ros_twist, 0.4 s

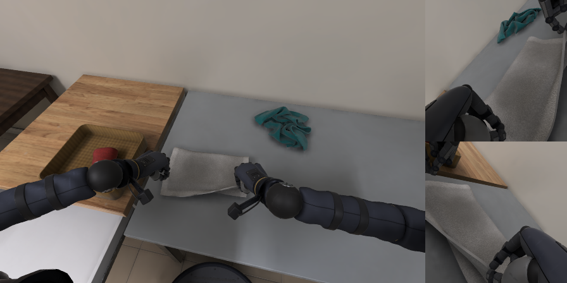R 407 -63 869, 14 6 -99, 89 42 15, 0, tips 15 41 123, 16 55 125, 6 44 65, -10 43 56, -22 42 51. L 427 181 869, 12 -8 -99, -84 52 -15, 0, tips 14 -40 124, 17 -50 125, 7 -43 69, -10 -40 61, -21 -40 55. Base. Head 4 52. Camera 125 5 1447, 62 4 -79, 7 -100 0

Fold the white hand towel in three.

right_twist: {linear: {x: 0.000, y: 0.000, z: 0.000}, angular: {x: 0.00, y: 0.00, z: 0.00}}
right_gripper: {position: 0.094}
right_thumb: {thumb_x: -0.001, thumb_y: -0.126, thumb_z: 0.001}
right_index: {index_x: 0.009, index_y: 0.121, index_z: 0.000}
right_middle: {middle_x: -0.005, middle_y: 0.138, middle_z: 0.134}
right_ring: {ring_x: -0.008, ring_y: 0.150, ring_z: 0.160}
right_little: {little_x: -0.016, little_y: 0.123, little_z: 0.137}
left_twist: {linear: {x: 0.000, y: 0.000, z: 0.000}, angular: {x: 0.00, y: 0.00, z: 0.00}}
left_gripper: {position: 0.000}
left_thumb: {thumb_x: -0.001, thumb_y: 0.006, thumb_z: 0.001}
left_index: {index_x: 0.000, index_y: -0.008, index_z: 0.002}
left_middle: {middle_x: 0.000, middle_y: 0.000, middle_z: 0.008}
left_ring: {ring_x: 0.000, ring_y: 0.000, ring_z: 0.009}
left_little: {little_x: -0.002, little_y: -0.001, little_z: 0.006}
cmd_vel: {linear: {x: 0.000, y: 0.000}, angular: {z: 0.000}}
head: {pan: 0.00, tilt: 0.00}
